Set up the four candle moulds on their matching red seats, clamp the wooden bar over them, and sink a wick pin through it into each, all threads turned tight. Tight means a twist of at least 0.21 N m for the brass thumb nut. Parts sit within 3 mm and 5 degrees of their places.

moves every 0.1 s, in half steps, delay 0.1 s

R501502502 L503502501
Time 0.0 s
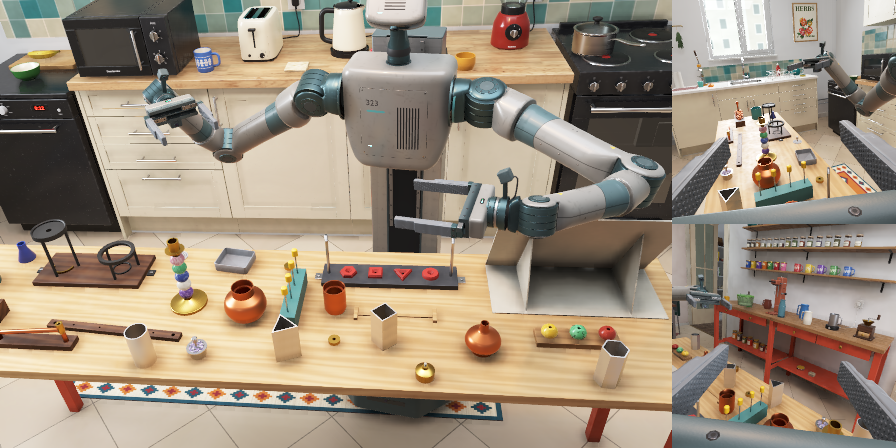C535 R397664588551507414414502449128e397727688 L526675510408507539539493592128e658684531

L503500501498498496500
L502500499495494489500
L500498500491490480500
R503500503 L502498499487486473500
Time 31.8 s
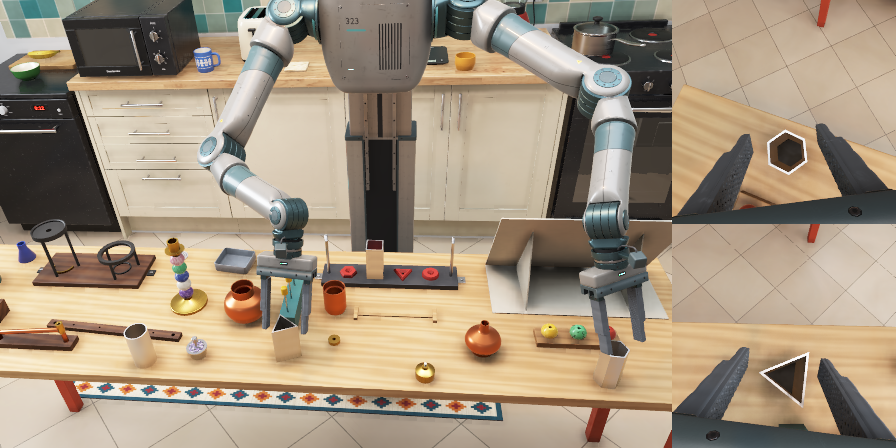C535 R456746487490590458403500524081e415683586 L635737458516589458407500464075e643642562

R497548503
R499528503
hold
hold
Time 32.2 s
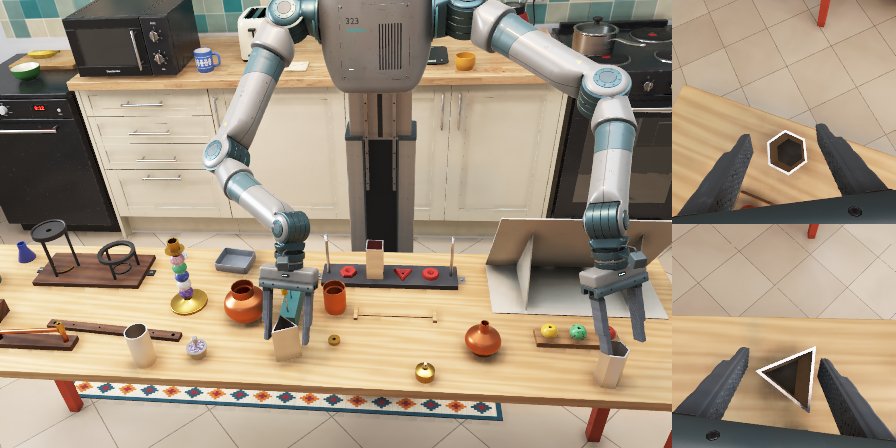C535 R456752487490590458403500524081e417685587 L635737458516589458407500464075e643642562

R498502501500500500460
R498502501500500500460
R498500501500500500460
R499500503500500500490
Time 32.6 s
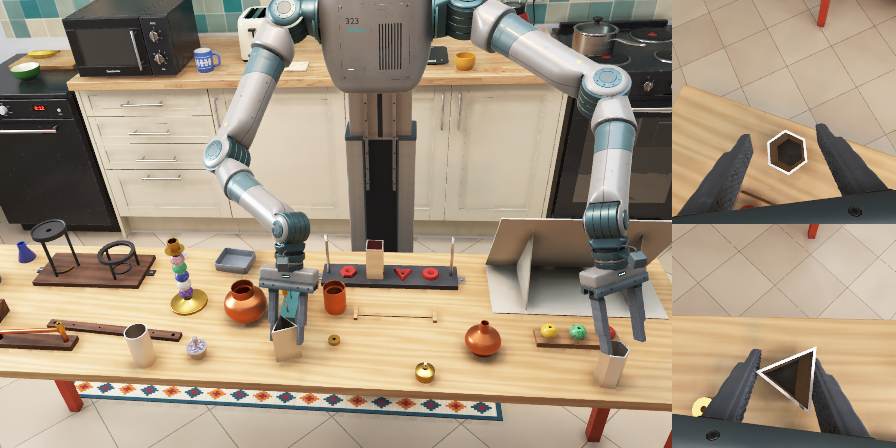C535 R456752487489590458403500524053e417685587 L635737458516589458407500464075e643642562

R499500503500500500490
R499500503500500500490
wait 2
R499476503 L498518501500504500500
R503450503 L496538502500510500500
R518418509497496499500 L496560502500510500500
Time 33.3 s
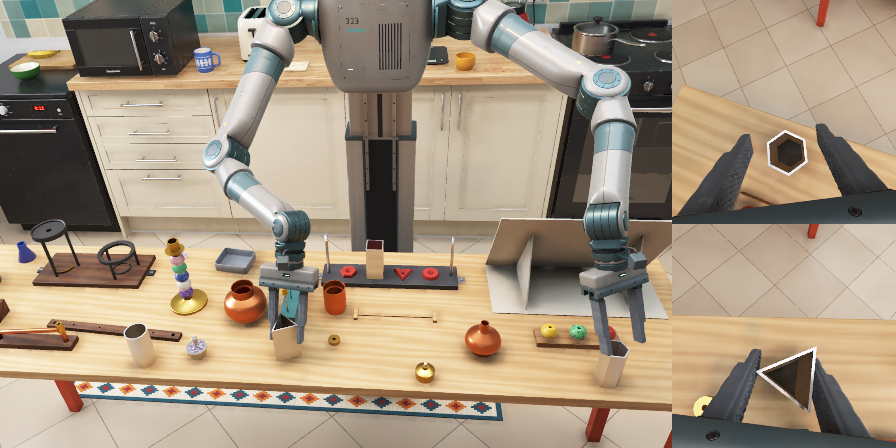C535 R456750487489590458403500524054e417684587 L635739458515589458406500465075e643643562

R539402522500490500500 L496566502
R566408538500484500500 L497560503
R588422547500482500500 L497546503500500500460
R604440558500480500500 L499528503500500500460
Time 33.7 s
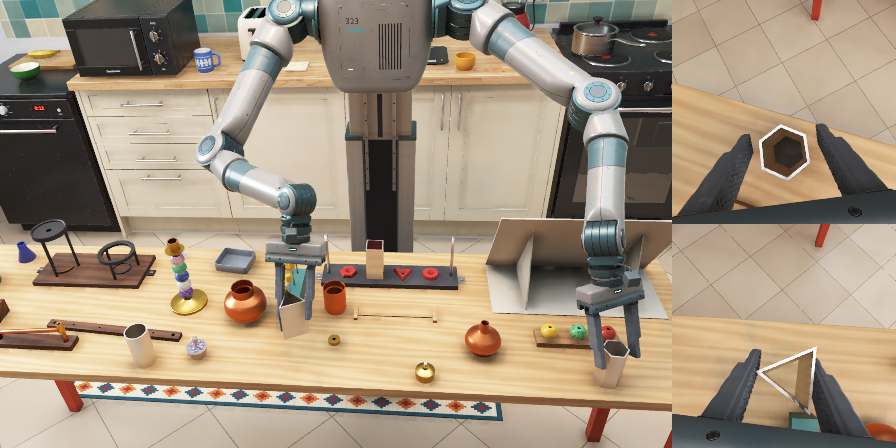C535 R466733492493590456401500517054e414680585 L634751458514590458405500469074e638650561

R611448563502480499500 L499512503500500500460
R613452569502480499500 L499504503500500500460
R612456571502480499500 L499504503500500500490
R610458575500480500500 L499504503500500500490
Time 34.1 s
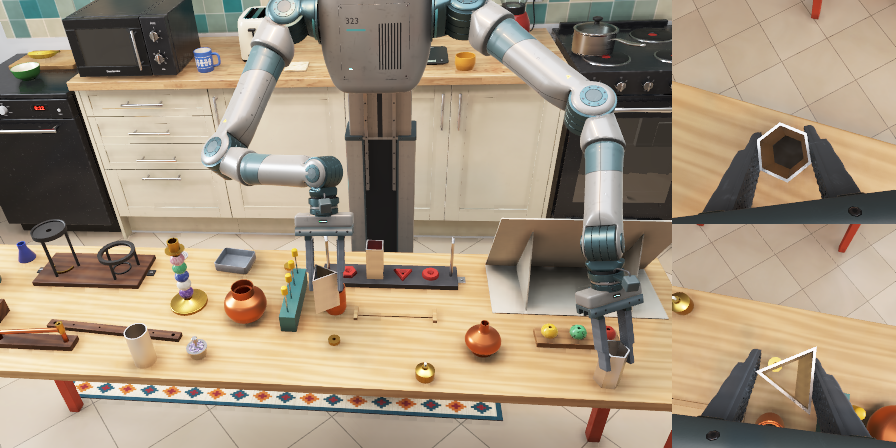C535 R485724503498590456400500505054e419681582 L634752458514590458405500469048e637651560

R607460578500480500500e537486470 L499504503499500498490
R605464584500480500500e531472462
R602468587502478499500e526456452
R598474593502478499500e528450452
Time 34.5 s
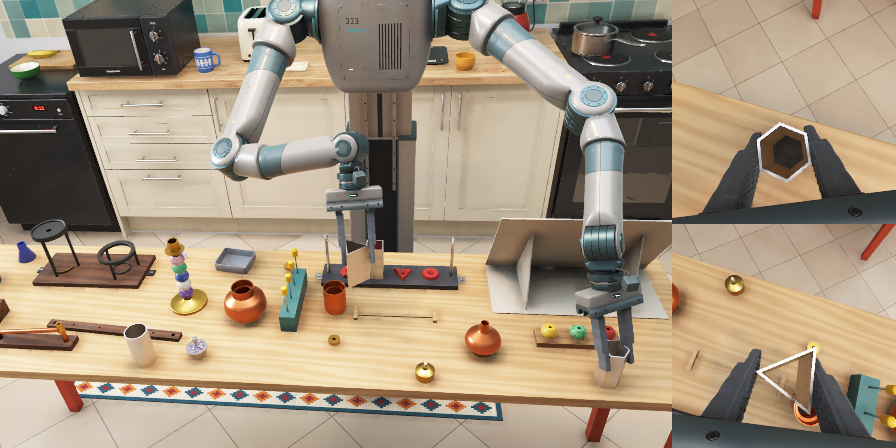C535 R502718515503590456400500494054e424680579 L634752458514590458405500469048e637651560

R595476599502478499500e533448452
R591480606502480499500e539446451
R585488608502480499500e546446452
R581508608502480499500e550462461
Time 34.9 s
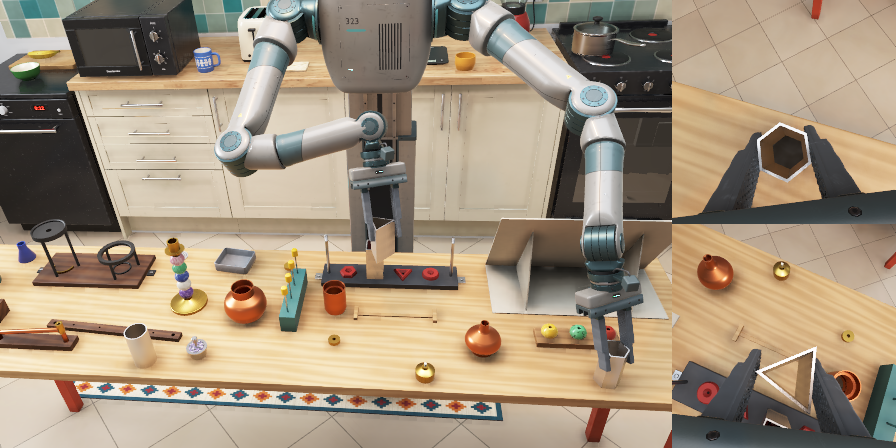C535 R519713532508590456402500482054e430672571 L634752458514590458405500469048e637651560

R573534601502480499500e551492481
R558570583502480499500
R542598562502480499500
R525618539500480500500
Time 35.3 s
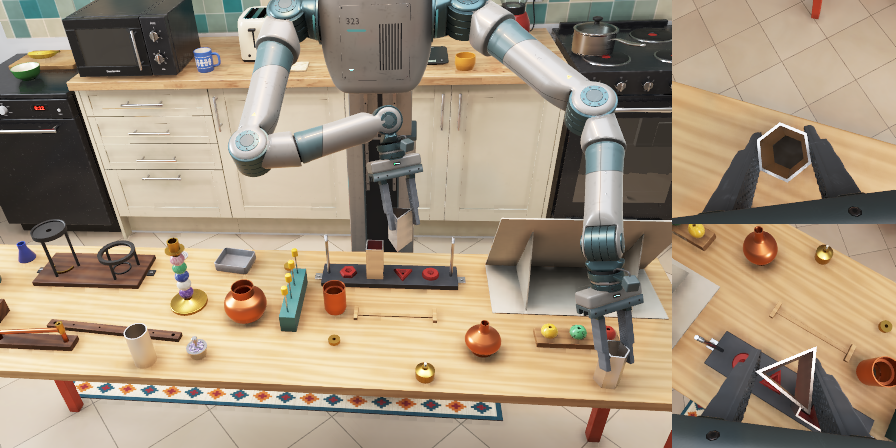C535 R531720549513590458405500470054e438671568 L634752458514590458405500469048e637651560

R513620523500482500500
R503602512500488500500
R500576504
R499542503e496506506
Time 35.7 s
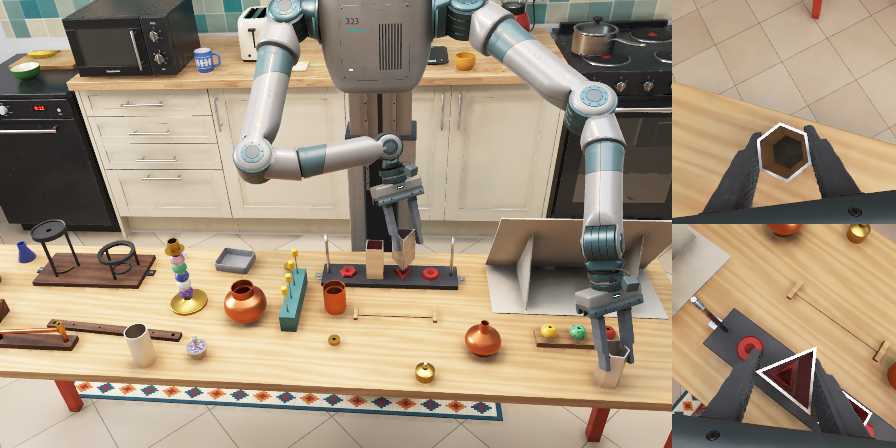C535 R534741552517590460408500461054e438681575 L634752458514590458405500469048e637651560

R499520503500498500500
hold
R498502501 L499504503500500500500
hold
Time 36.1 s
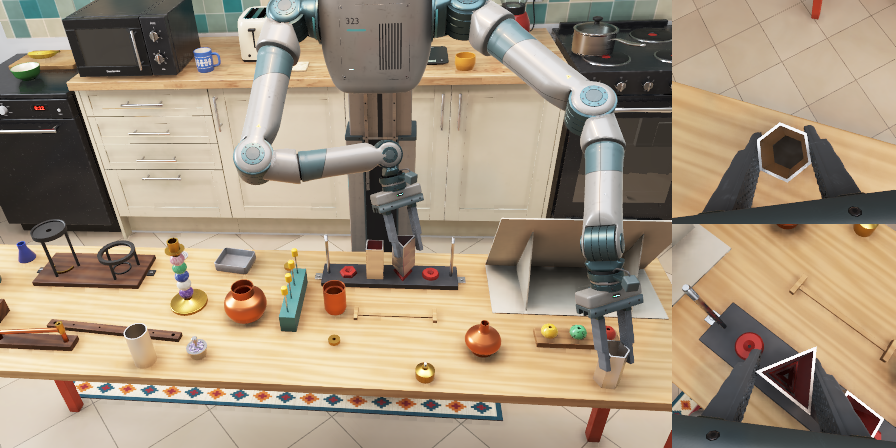C535 R534744552518590460408500460054e437681576 L634752458514590458405500469048e637651560

hold
R496508500
R496518500
R496524500
R498522501
R498520501
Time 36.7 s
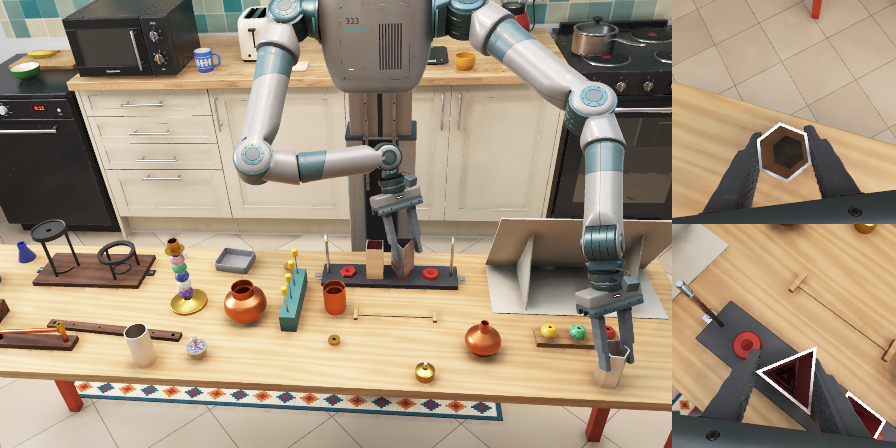C535 R533746552517590460408500460054e437682576 L634752458514590458405500469048e637651560

R498516501
hold
R499506503
hold
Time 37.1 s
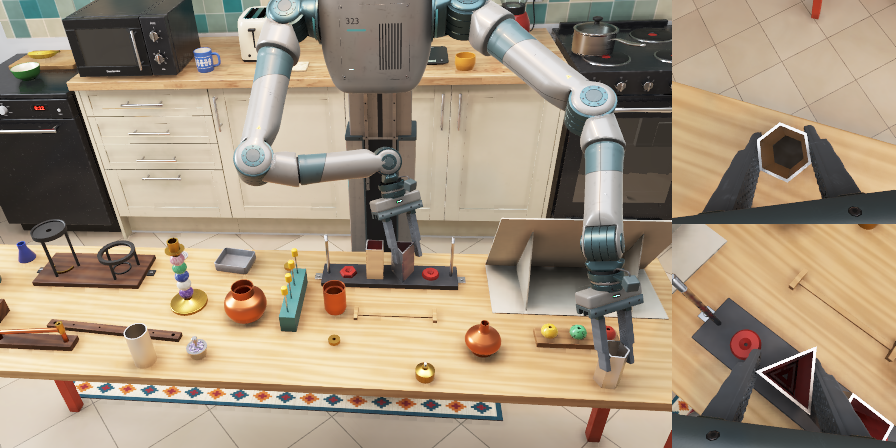C535 R533748552517590460408500460054e437683577 L634752458514590458405500469048e637651560

hold
R498500501
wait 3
R499504503500500500510 L497480503
L494454505
L480418514498504501500
R499500503 L462400528500508500500
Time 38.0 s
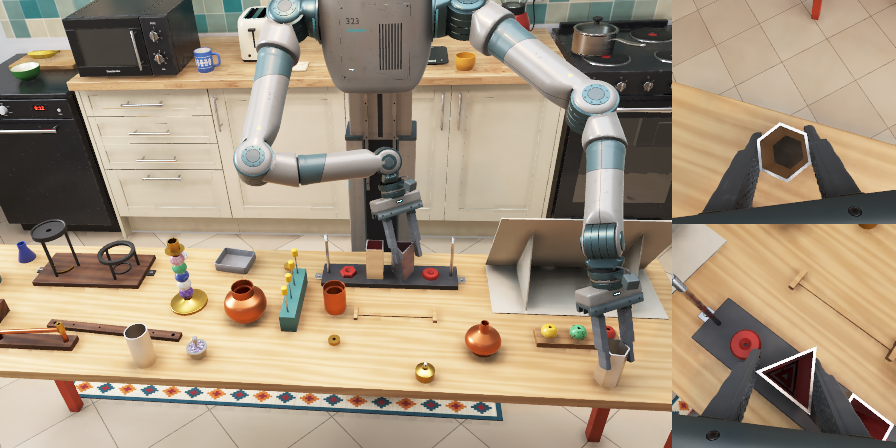C535 R533748552517590460408500460054e437684577 L634749458514590458405500469048e639650561

R499480503 L436406547500514500500
R498454501 L413422560500518500500
R496418500 L398440570500518500500
R490396498500502500500e496446462 L391450575501518502500e524466513
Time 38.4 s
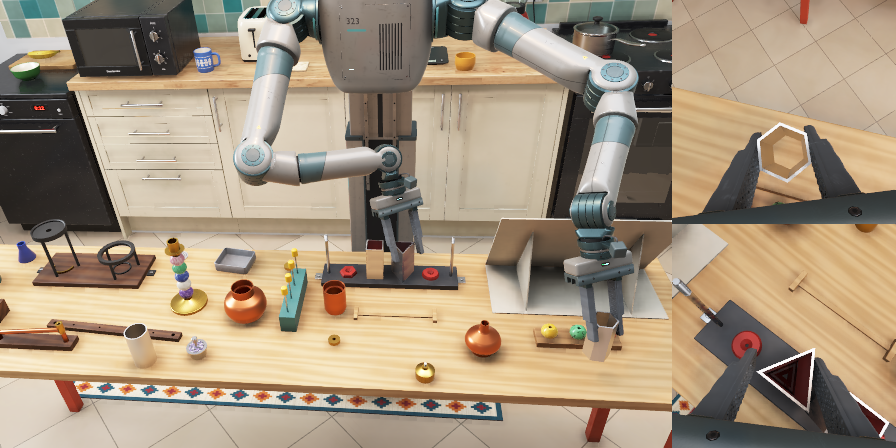C535 R533743552518590460408500460064e437681575 L623732466510589456403500477048e650638567

R467390491500506500500e479438464 L388456576501520502500
R440402479500510500500e454438473 L387462579503520501500
R410434467500512500500e423448492 L387466579502520499500
R388464459500514500516e403456510 L385466580502520499500
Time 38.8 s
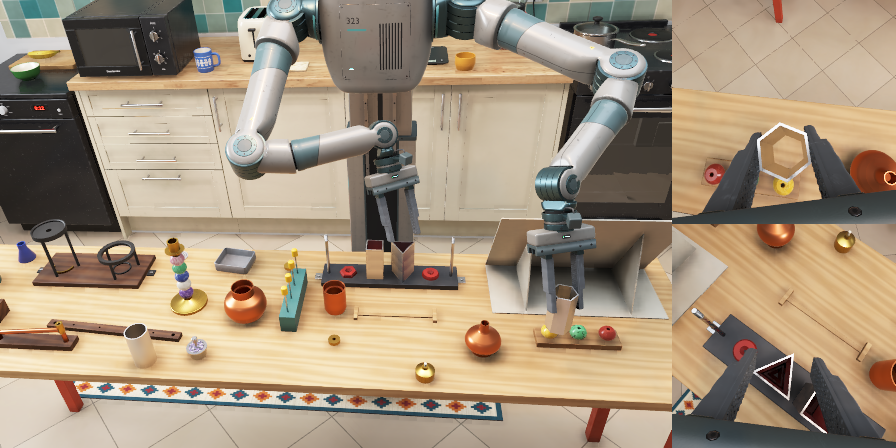C535 R527725550516590460407500464064e430672571 L604724478505589455401500488048e653635568

R375488454498514501500e392462524 L384468578500520500500
R372498452498516501500e390464534 L384470578501518502500
R372502452498514501500e393464541 L387474579501518502500
R372504452500514500500e398462545 L387476579500518500500
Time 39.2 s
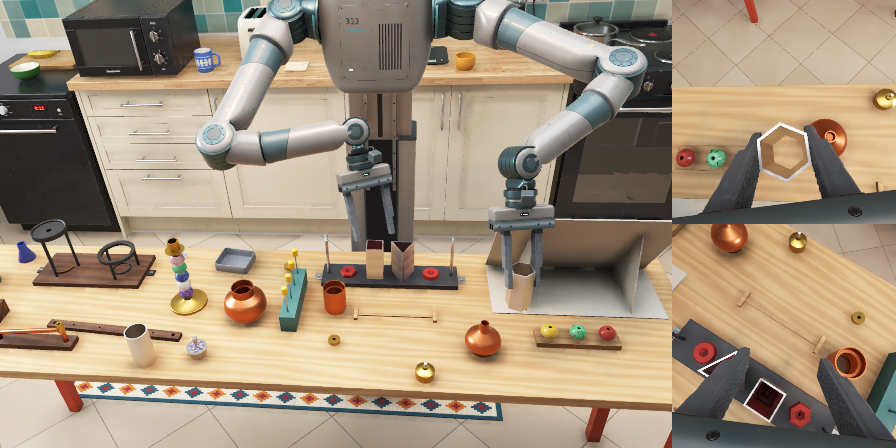C535 R508722542513590458404500471080e415667575 L586719490501589455400500498048e652634567

R372504453500514500500e403462547 L387478579500520500500
R371506454500516500500e410462548 L385482580502520499500
R370506452498516501500e417464550 L387484579502520499500
R370508452498516501500e424464551 L385486580502518499500
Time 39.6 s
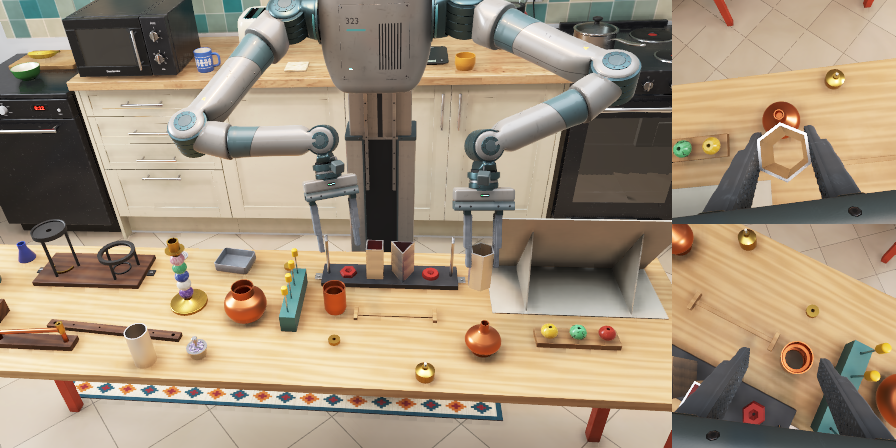C535 R483723532509590457402500481080e394660586 L564715505495589456401500511048e644635560

R372508452498516501500e431466550 L386488582501518502500
R372510452498514501500e437466549 L386490582501518502500
R372510453498514501500e445468548 L388494581500520500500
R372510453498514501500e453468542 L388496581500520500500
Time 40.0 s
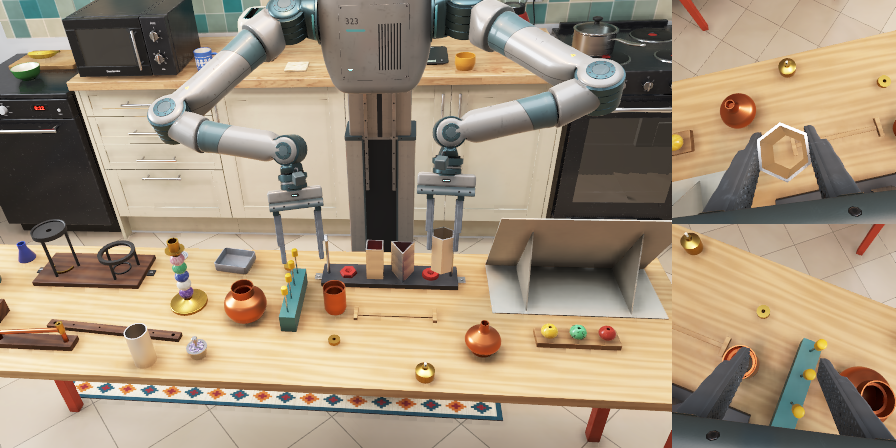C535 R461724524505590456401500489080e382655595 L544713519490590457403500522048e632637553

R372512453500516500500e459472539 L388498581500520500500
R372514453500516500500e463474535 L387500579500518500500
R374514453498516501500e470476530 L387502579501518502500
R374514453498514501500 L388504581501520502500
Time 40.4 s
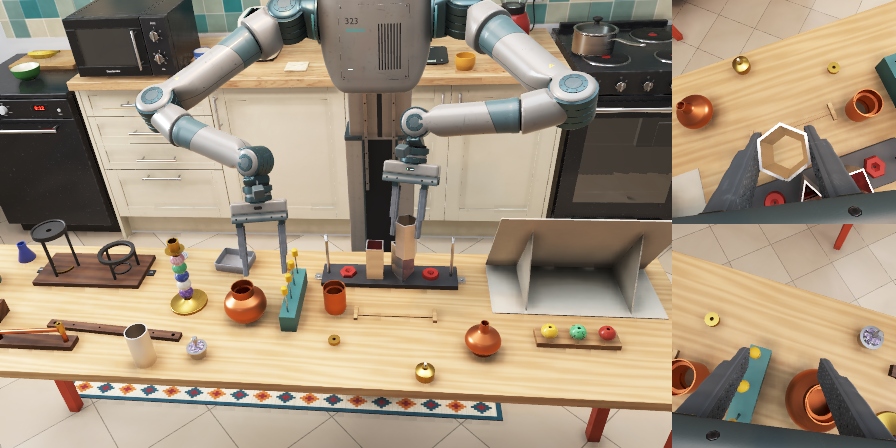C535 R438726515501590456400500499080e376651602 L524712533485590458406500534048e613641545

R374514453498514501500 L388506583501520502500
R375514454498514501500 L388510583500520500500e376522480
R377516453498516501500 L389514580500518500500e374518486
R375516454498516501500 L396524575500518500500e382520493
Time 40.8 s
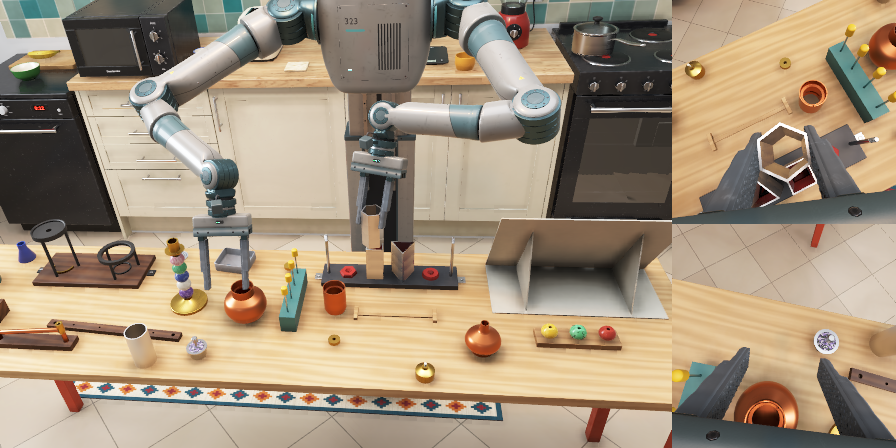C535 R419729507498590456400500506080e373649605 L506713545481590460410500543048e598646542

R375518454498516501500 L423558558501518502500e421536506
R377518453498514501500 L455594536501520502500e466552516
R379518453498514501500 L482618517501520502500e499560522
R379518453498514501500 L496622506501518502500e513556523
